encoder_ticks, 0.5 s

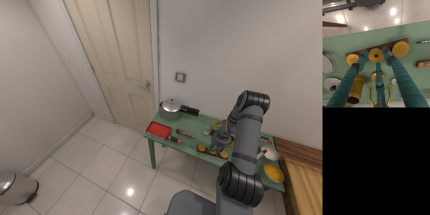R joints -5 4 56 118 -1 7 -35, 537 22 34, 1 0 -100, -56 83 0, 50. Torso joints 899. Base. Camera 14 202 885, 64 29 -71, 41 -91 0
1990,2089,2686,3386,2039,2124,1648,50,899,0,0,2048

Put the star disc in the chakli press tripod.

2006,2073,2575,3264,1958,2381,1609,45,898,0,0,2048
